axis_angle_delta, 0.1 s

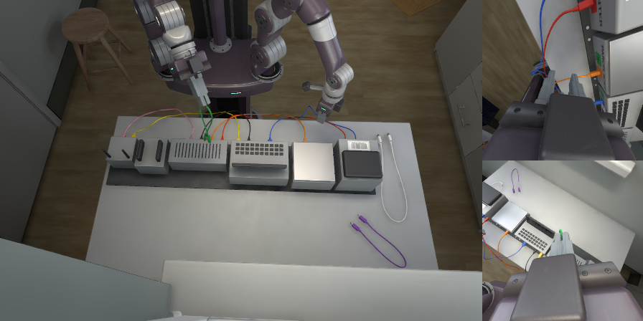R 405 4 391, 65 35 -67, 62 -75 22, 3. L 272 395 116, 1 -1 -100, 86 -51 1, 30. Base. Camera 914 141 1139, -41 -3 -91, -4 100 -2

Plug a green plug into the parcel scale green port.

right position: -4.0 3.9 -0.7; rotation: 0.65 0.57 0.50 6.9; gripper: 0.0
base: 0.0 0.0 0.0
